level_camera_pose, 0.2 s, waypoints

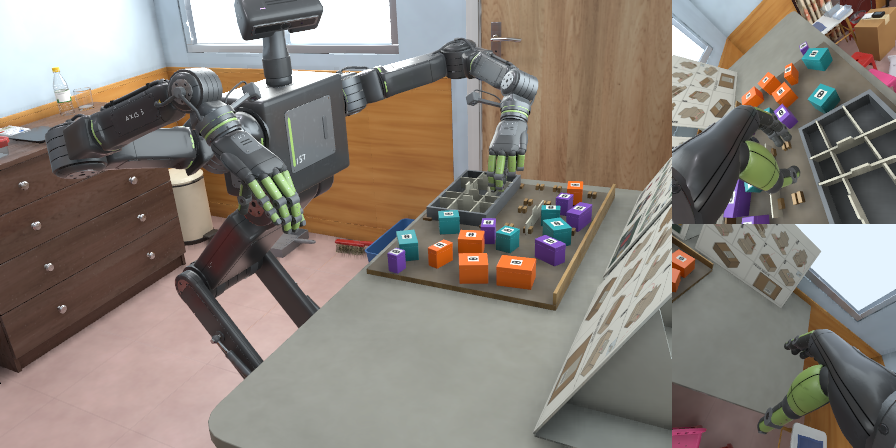R -145 407 964, 0 100 0, 80 0 -60, 96, tips 15 -12 123, 21 106 124, 4 106 125, -13 107 122, -28 104 102. L 313 561 1393, -3 100 -4, 43 5 90, 36, tips 15 -22 124, 24 -72 125, 7 -72 125, -10 -41 65, -21 -39 58. Camera 658, -4 41 91, 100 10 0
R464602491500600500580500440096t500500500i500500500m500500500r500500500l500500500 L578640598497600496543505590036t500500500i500500500m500500500r500500500l500500500

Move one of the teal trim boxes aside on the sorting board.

L592641590499600498536502593036r500500501l501500501
